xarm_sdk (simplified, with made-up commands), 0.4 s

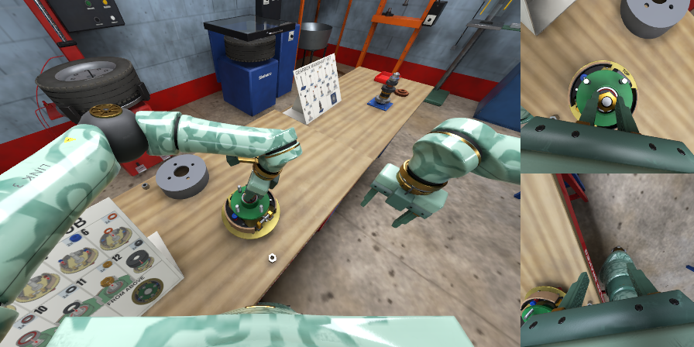R 337 -302 188, -1 0 -100, -72 -69 0, 68. L 425 32 146, 9 36 -93, 97 -24 0, 29. Base. Head 0 50. Camera 132 0 581, 64 0 -77, 0 -100 0
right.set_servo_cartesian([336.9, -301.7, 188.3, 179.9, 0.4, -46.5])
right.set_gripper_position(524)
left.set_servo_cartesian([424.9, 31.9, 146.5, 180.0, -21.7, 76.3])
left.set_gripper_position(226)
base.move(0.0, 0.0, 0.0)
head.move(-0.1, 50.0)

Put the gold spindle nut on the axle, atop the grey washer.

right.set_servo_cartesian([336.7, -301.6, 188.3, 179.9, 0.4, -46.5])
left.set_servo_cartesian([424.3, 31.9, 144.1, 180.0, -21.7, 76.2])
left.set_gripper_position(342)
base.move(-0.1, 0.1, 0.0)
